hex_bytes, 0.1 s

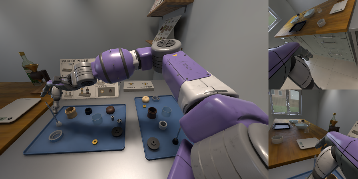R -358 257 325, -51 81 -28, -76 -27 59, 72, tips 15 -12 123, 16 106 124, 6 43 74, -10 40 66. L -501 208 -328, 0 100 0, 78 0 -62, 96, tips 15 12 123, 21 -106 124, 4 -106 125, -13 -107 122. Base. Head -52 31. Camera 1344, 0 51 86, 100 0 0

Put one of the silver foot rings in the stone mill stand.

7997D380C838858914421800800800800800800800800800800800800800800800800800800000800800800800800800800800800800800800800800800800800
